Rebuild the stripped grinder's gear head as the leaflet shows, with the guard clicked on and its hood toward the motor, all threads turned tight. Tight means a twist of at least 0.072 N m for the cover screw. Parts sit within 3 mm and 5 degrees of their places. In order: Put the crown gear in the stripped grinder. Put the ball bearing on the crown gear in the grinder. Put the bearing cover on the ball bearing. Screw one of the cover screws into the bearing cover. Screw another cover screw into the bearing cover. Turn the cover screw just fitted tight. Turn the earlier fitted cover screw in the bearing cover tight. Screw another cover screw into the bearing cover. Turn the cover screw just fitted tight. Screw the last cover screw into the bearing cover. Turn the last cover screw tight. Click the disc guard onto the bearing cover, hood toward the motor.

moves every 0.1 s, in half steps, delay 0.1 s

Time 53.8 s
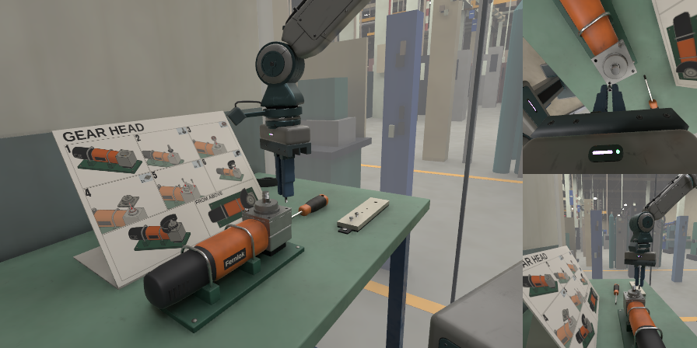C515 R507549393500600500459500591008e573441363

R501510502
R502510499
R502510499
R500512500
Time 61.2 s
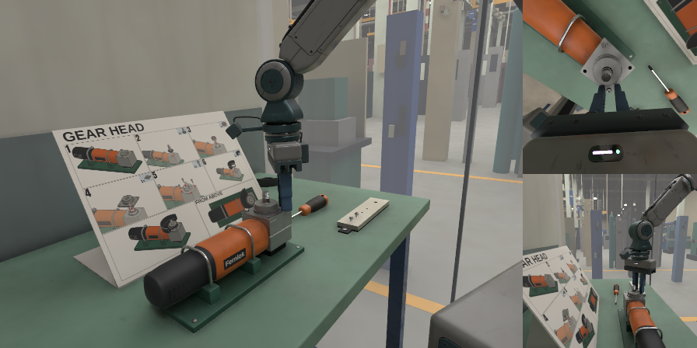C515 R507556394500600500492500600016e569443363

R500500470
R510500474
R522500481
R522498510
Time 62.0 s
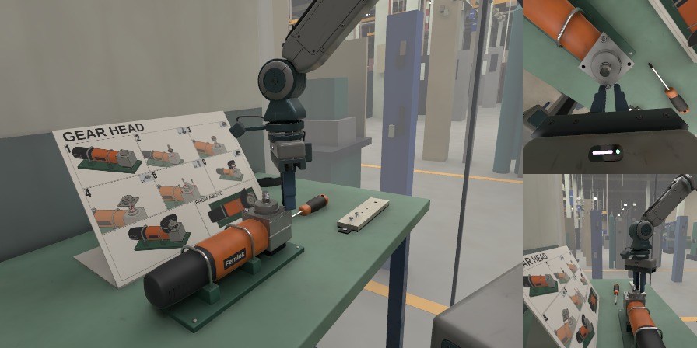C515 R508556394501600499490501600015e569443364

R496502467
R518502468
R528500483
R520498511
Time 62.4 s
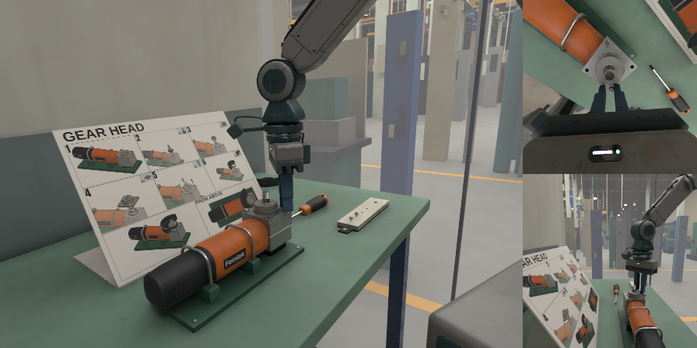C515 R508556393499600501492499600014e569442362

R505496535
R483498536
R472498521
R479500492
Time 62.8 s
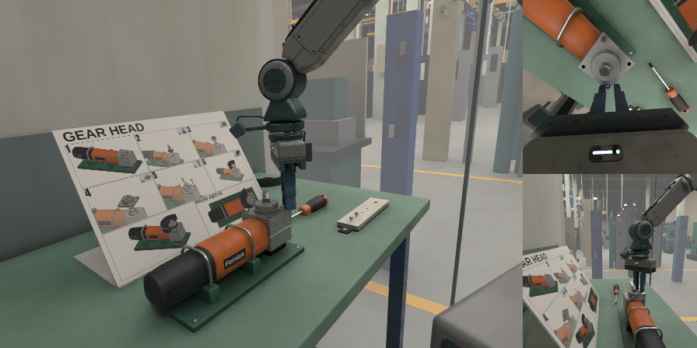C515 R508556394501600499490502600015e569443364

R496502467
R516502467
R528500483
R523498512
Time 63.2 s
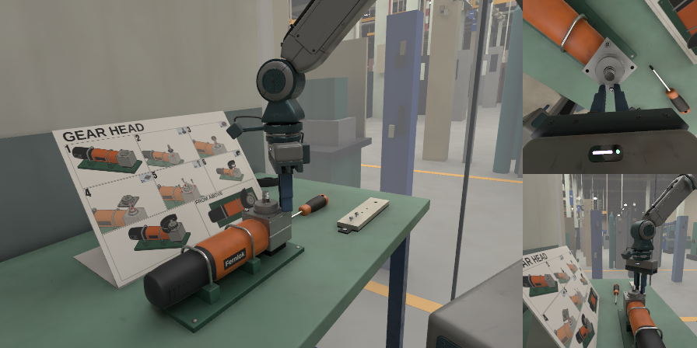C515 R507556393499600501492499600015e569442362

R505498535
R483498536
R472500521
R479502492
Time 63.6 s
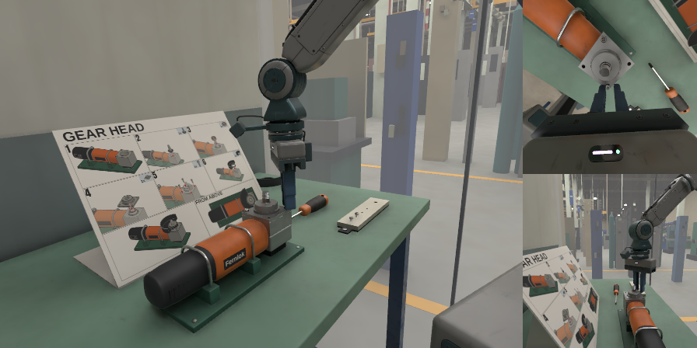C515 R508556394501600499490501600015e569443364

R496502467
R516502467
R528500483
R523498512
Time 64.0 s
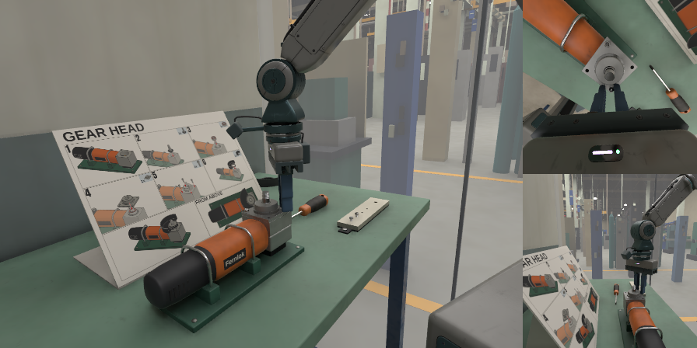C515 R507556393499600501492499600014e569442362

R505498535
R481498537
R471500519
R479500492
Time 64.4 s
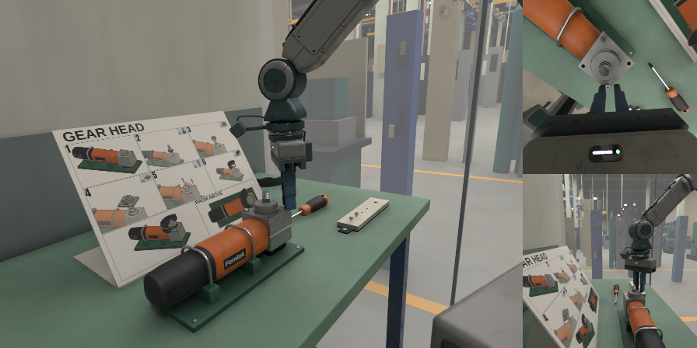C515 R508556394501600499490501600015e569443364

R496502467
R513502466
R521502478
R519500478
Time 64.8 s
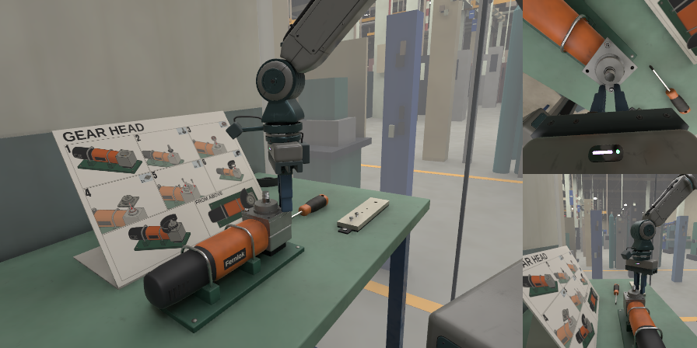C515 R507556392499600502492498600015e569442362

R510500478
R503500477497498497507
hold
hold
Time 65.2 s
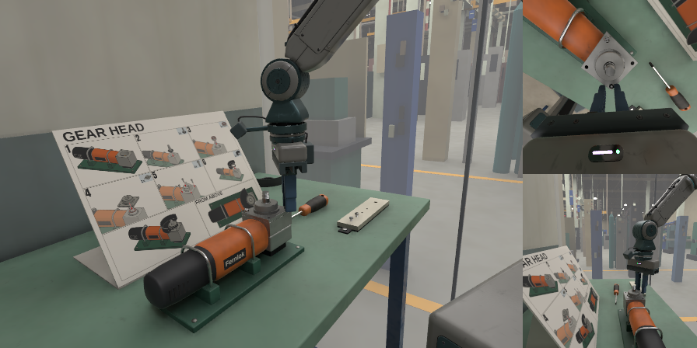C515 R508556392499600503492497600015e570441361

hold
hold
R504498509493498499500
R503498536
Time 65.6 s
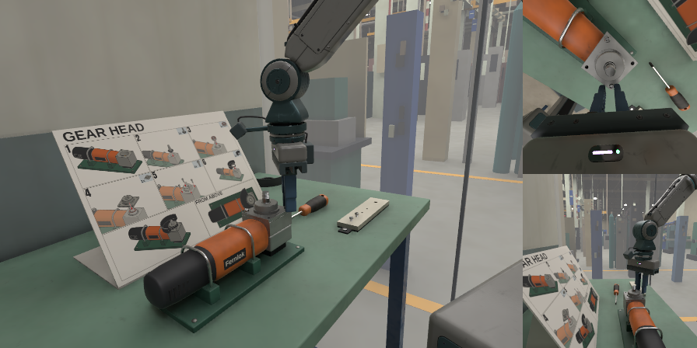C515 R508556392500600503492497600015e570441361

R492498536496500500510
R478500519
R485502485503502501490
R496502458
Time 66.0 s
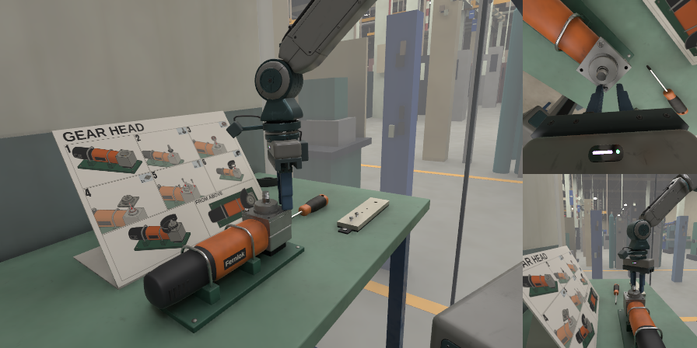C515 R506556395500600499491501600023e568443365

R517502464
R526502484
R520500511
R506498537
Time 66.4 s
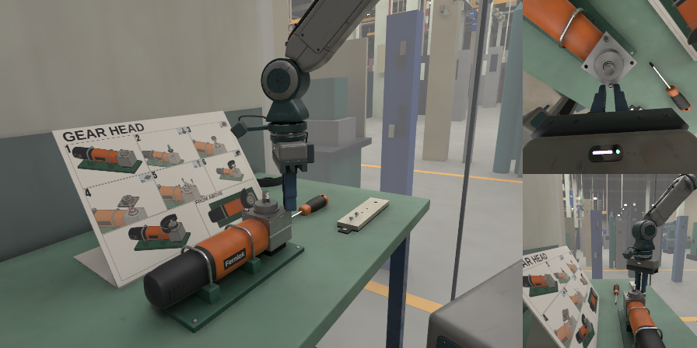C515 R509556393499600501492499600013e570441361

R483498536
R472500521500500500500
R479502492
R496502467
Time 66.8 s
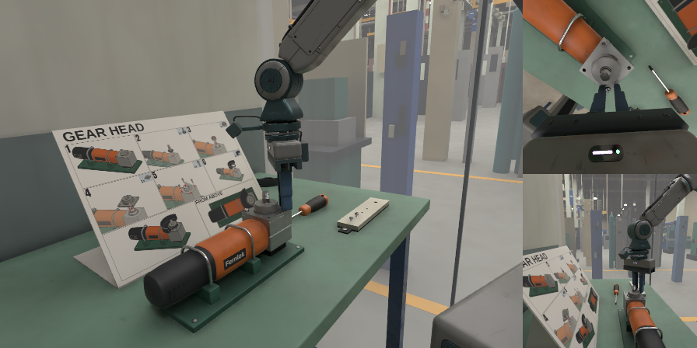C515 R506556394501600498491502600014e568443364

R513502466
R521500478
R517500479
R510500478
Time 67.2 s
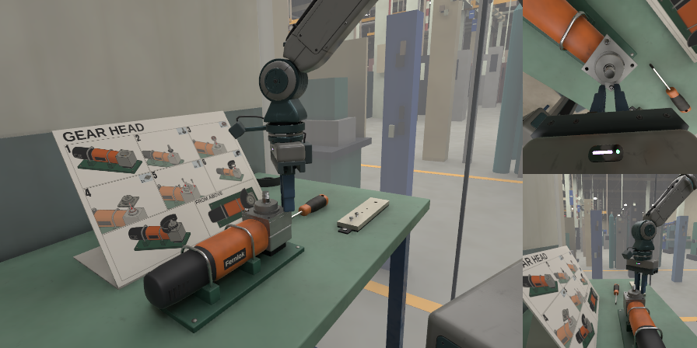C515 R508556393499600502492498600015e570441362

R503502477497498497507
hold
R503502477
hold
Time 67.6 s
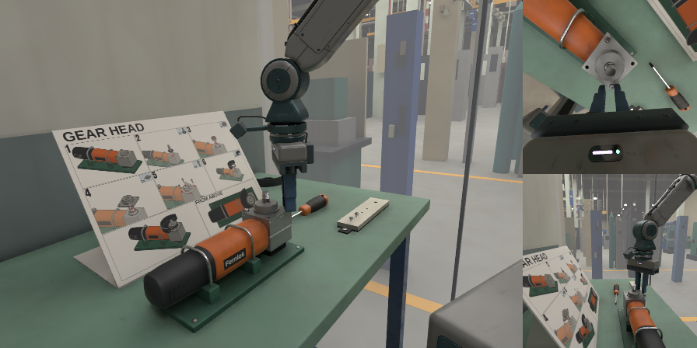C515 R508556392499600503492497600016e570441361

R503502477
hold
R503502477
hold
R504500494
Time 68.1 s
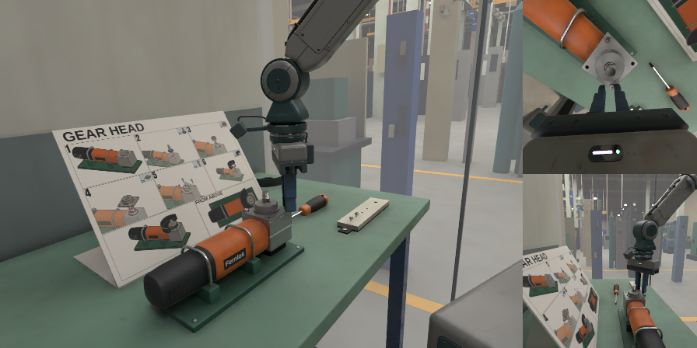C515 R508556392499600503492497600016e570441360

R507498525
R499498538495500498500
R483498530
R478500505
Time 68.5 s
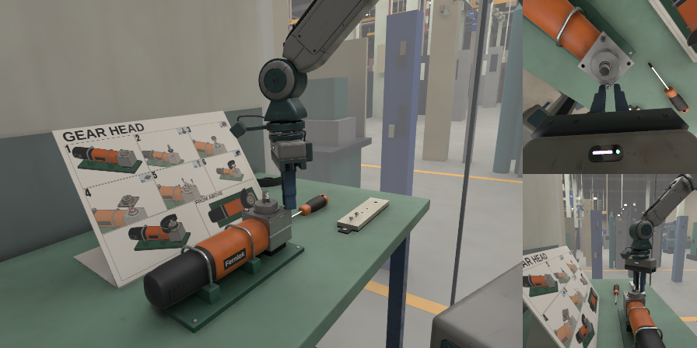C515 R508556394501600499490501600015e569442363

R488502477
R509502465
R523500472
R524500496
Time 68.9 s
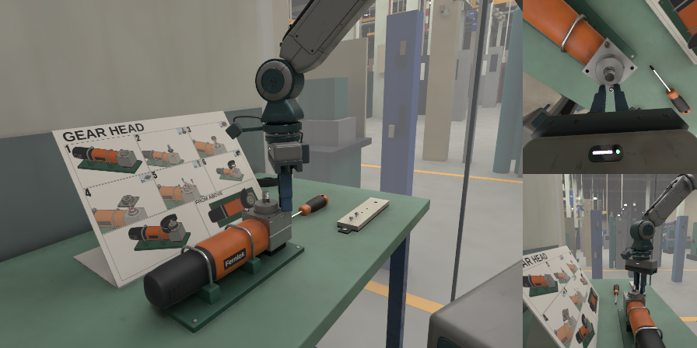C515 R507556392500600501492499600015e569442362

R512498527
R493498538
R475500528
R475500509
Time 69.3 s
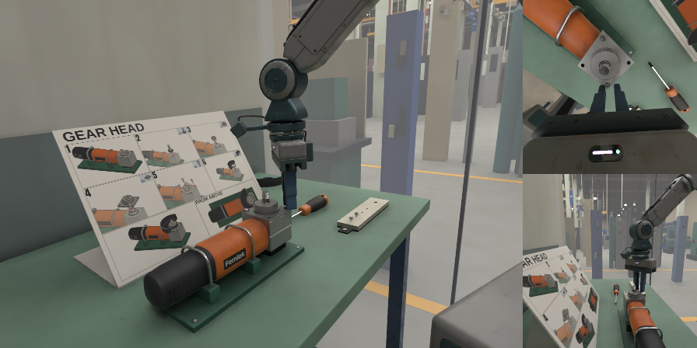C515 R508556394501600499491501600016e570442364

R488500477
R506502464
R518502472
R521500478
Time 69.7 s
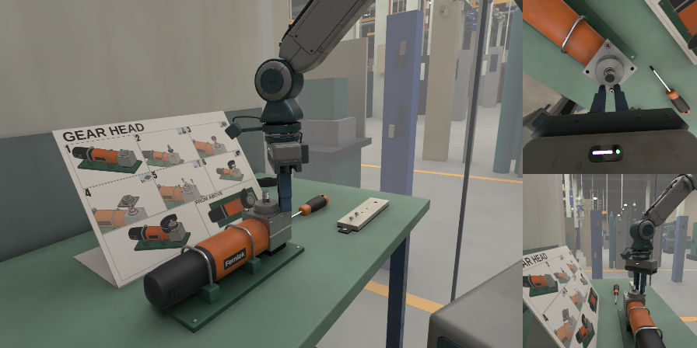C515 R507556392500600501492499600015e569442362

R513500479
R505500478
R503502477495498498507
hold
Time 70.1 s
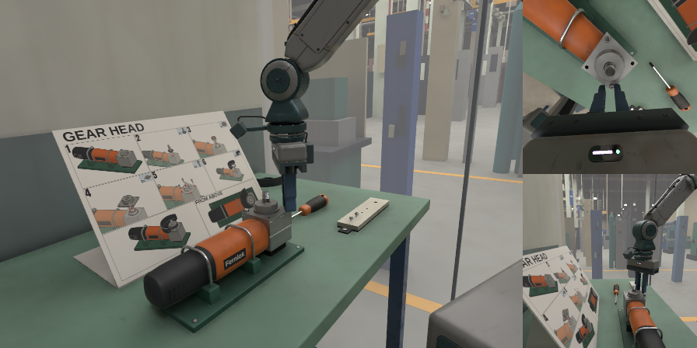C515 R508556392499600503493497600016e570441361

hold
R503502477495498498500
hold
R503502477
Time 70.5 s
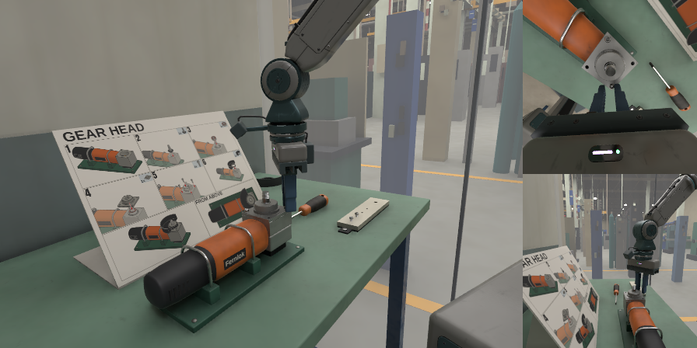C515 R508556392499600503492497600016e570441361

hold
R503502477
R505500496
R505498526
R499498538
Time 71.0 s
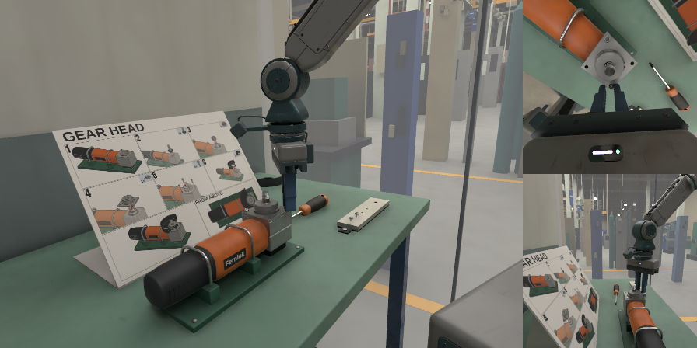C515 R509556393500600502491498600013e570441361

R483500530
R478500505503502501500
R485502476
R506502464
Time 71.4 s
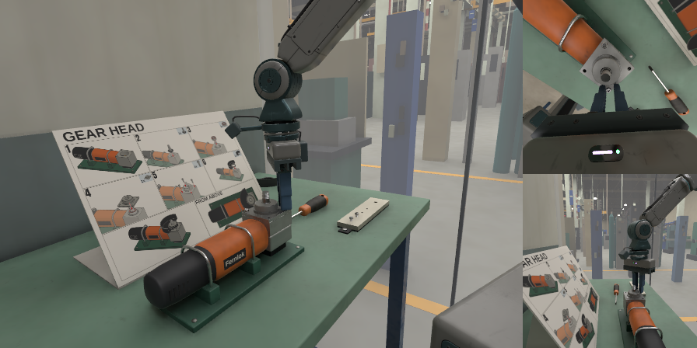C515 R506556394501600499491501600013e568443364

R523500472
R525500498
R512498527
R493498538
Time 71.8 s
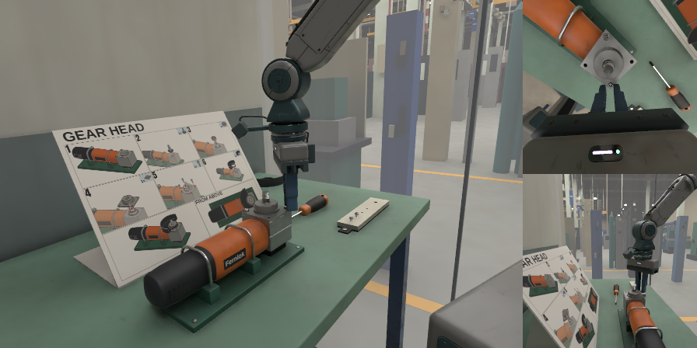C515 R510556393500600501492499600012e570441361

R475498528
R475500507
R485502476
R504502465
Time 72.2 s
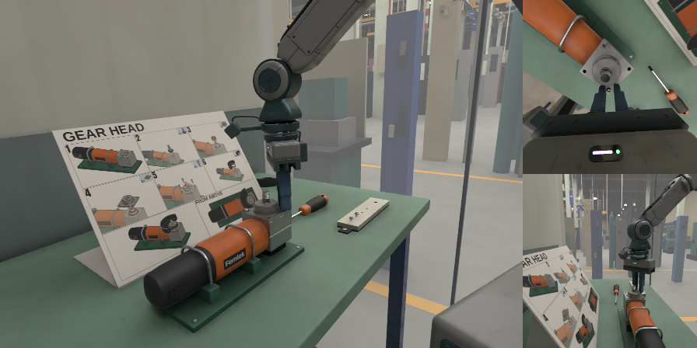C515 R506556394501600499491501600013e568443364

R518500472
R521500478
hold
R505502478
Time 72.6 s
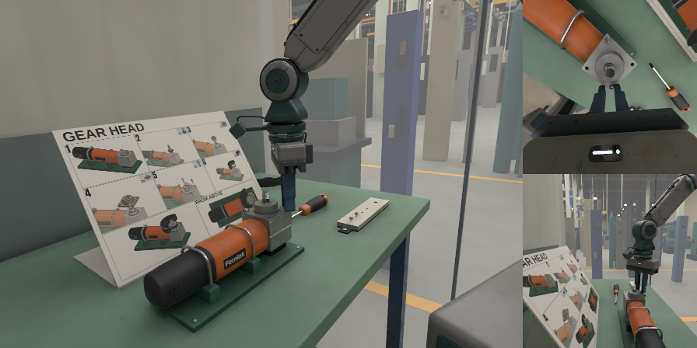C515 R508556392499600502492498600016e570441361

R504502479495498498506
hold
hold
hold
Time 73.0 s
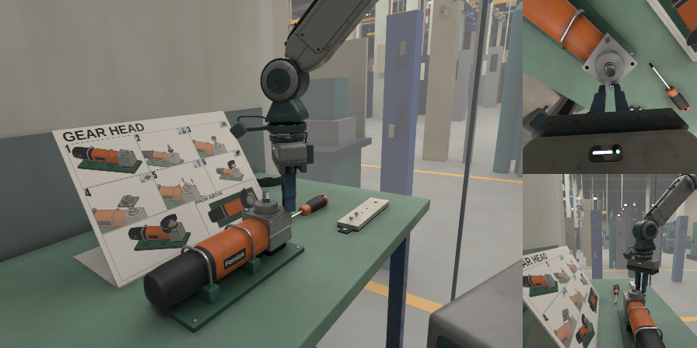C515 R508556392499600503492497600015e570441361

R503500492
R502500505494496496500
R501500508495484498500
R498500505497466499510
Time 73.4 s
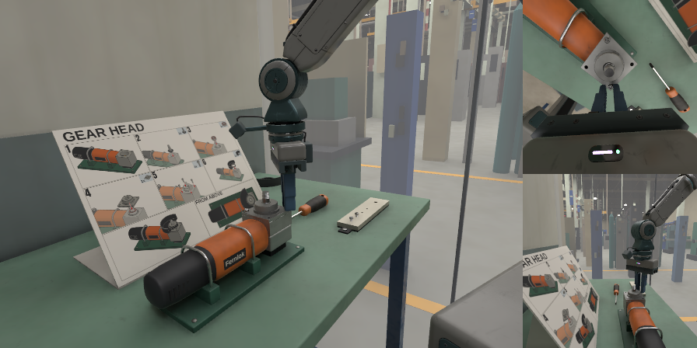C515 R508556393500600501490499599012e570442362

R497500503500440500500
R498500505500424500495
R502500504500446500500
R502500504500478500500
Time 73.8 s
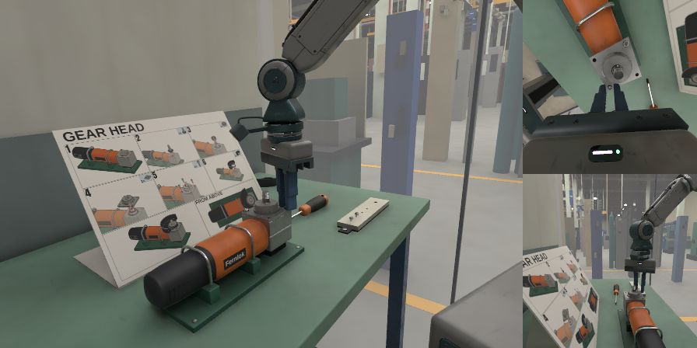C515 R508556394500600500449500586012e571443365

R500500500
R499500498500500500488
hold
R497500499500506500500
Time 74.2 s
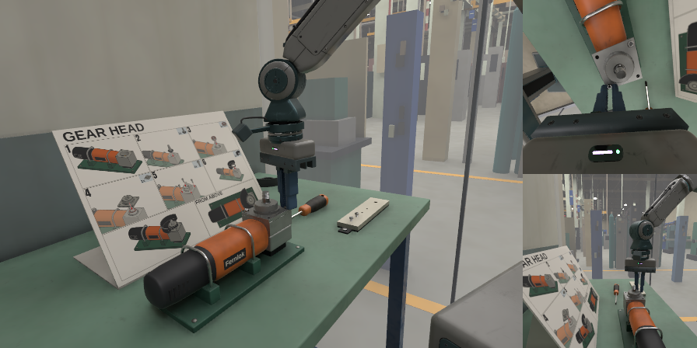C515 R508556394501600500445500584007e571443366

R497500499501528502500
R499500498501554502500
R499500498500568500500
R497500499500570500500
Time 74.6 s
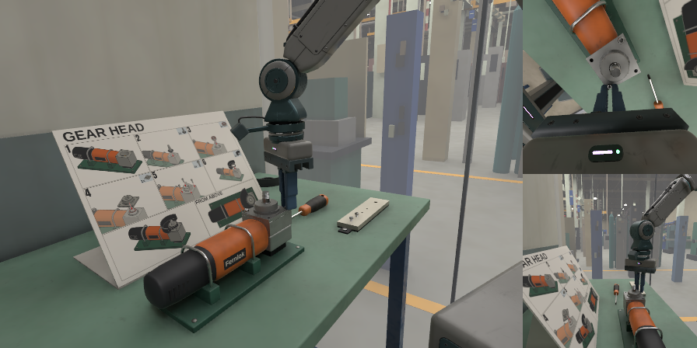C515 R508556394500600500468500595007e571442365

R497500499500570500500
R497500499501566502510
R498500501501542502505
R501500502500510500500
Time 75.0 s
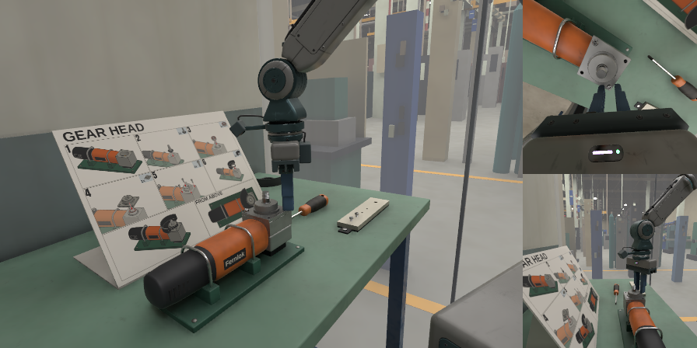C515 R508556393500600500515500599017e569442362

R501500502500458500500
R502500504500414500500
R500500504500390500500
R499500503500394500500
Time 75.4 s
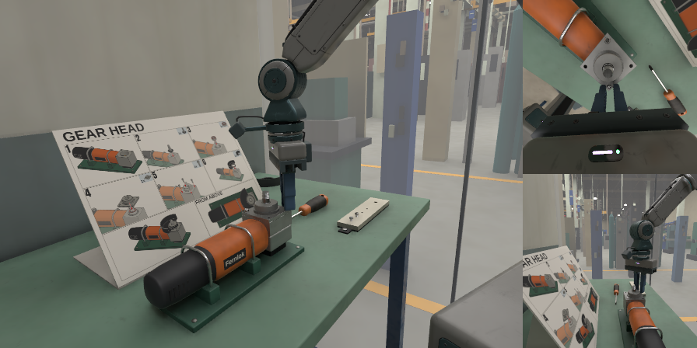C515 R508556394500600500477500597012e570442363

R498500501500432500500
R500500500500474500500
hold
hold
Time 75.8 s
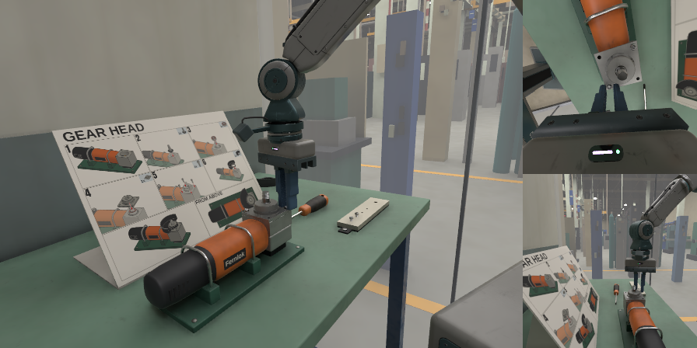C515 R508556394500600500440500580012e571443366

R500500500500506500500
R500500500500510500500
R500500500500510500500
R500500500500508500500
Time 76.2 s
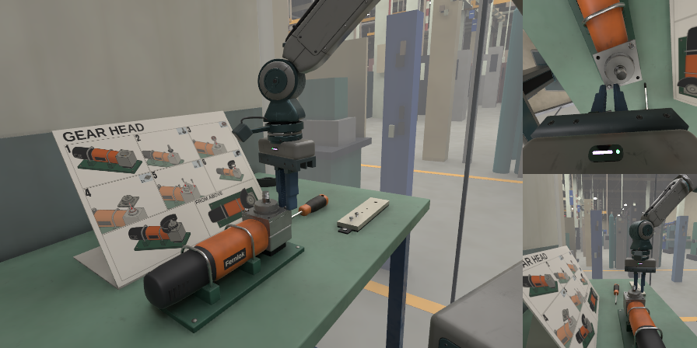C515 R508556394500600500443500582012e571443366

R500498500500506500500
hold
hold
R500500500500500500488
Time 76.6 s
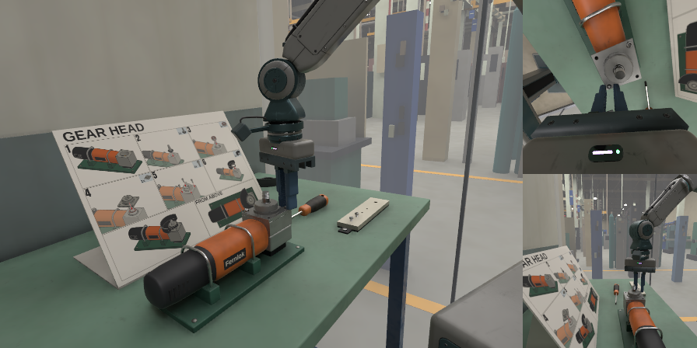C515 R508556394500600500446500584012e571443366

hold
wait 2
R500500500500502500500
R500500500500516500500
R500500500500530500500
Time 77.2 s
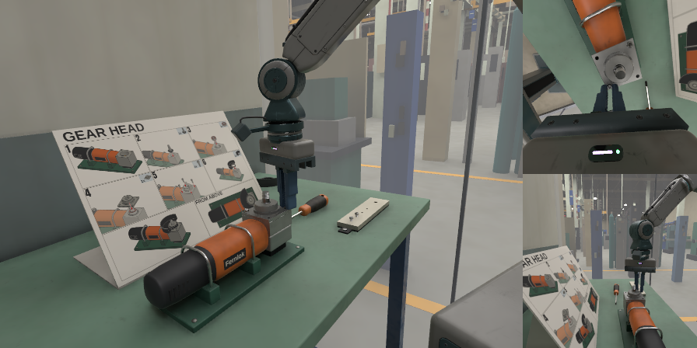C515 R508556394501600500447500585008e571443366

R500500500500492500500
hold
hold
hold
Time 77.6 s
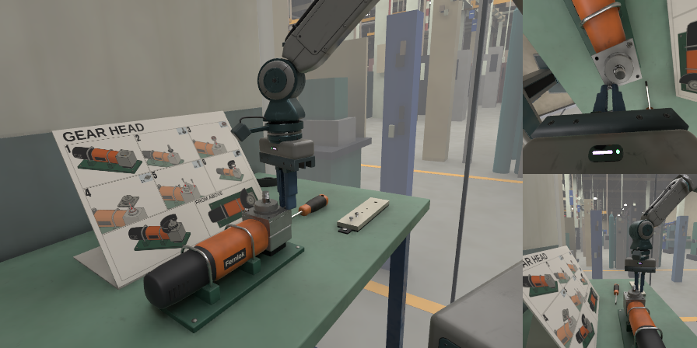C515 R508556394500600500447500585008e571443366

hold
R500500500500514500500
R502500499500530500500
R502500499501538502500
R500500500500486500500
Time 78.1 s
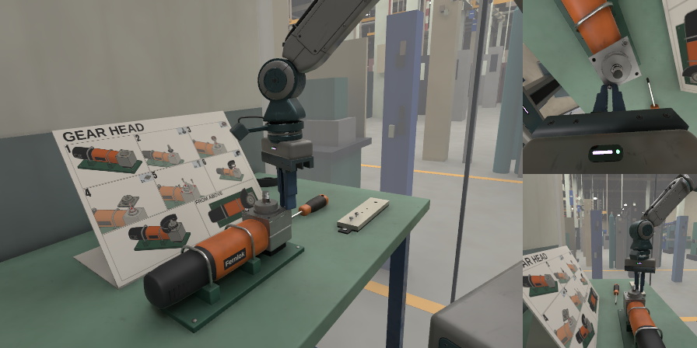C515 R508556394500600500459500591008e571443365

hold
hold
hold
hold
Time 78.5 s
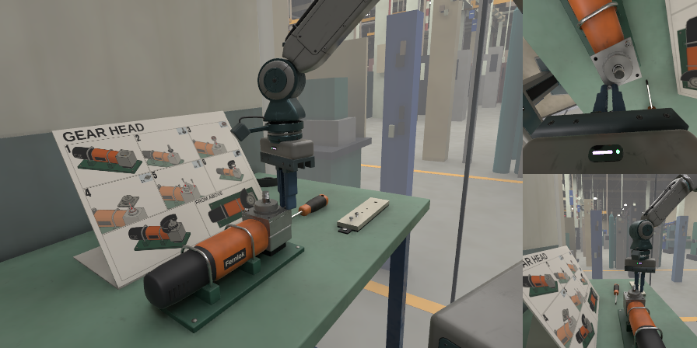C515 R508556394500600500450500587008e571443366

R500500500500524500500
R499500498500548500500
R499500498501558502500
R499500498501560502500
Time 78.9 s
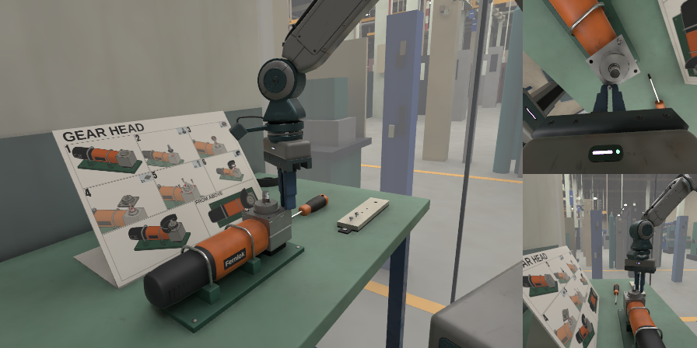C515 R508556394500600500470500595007e570443365

R502500499500560500500
R502500499499558498500
R501500497500558500500
R499500498500560500500
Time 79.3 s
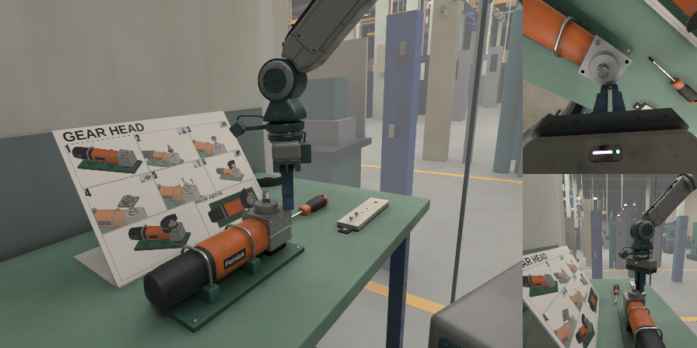C515 R508556393500600500512500599007e569442362

R499500498500560500500
R499500498500554500500
R500500500500534500500
hold
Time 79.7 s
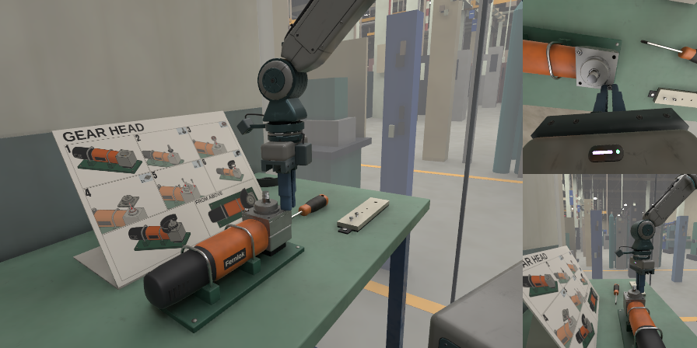C515 R508556393500600500550500587007e567442359

hold
R500500500500500500510
R500500500500500500506
hold
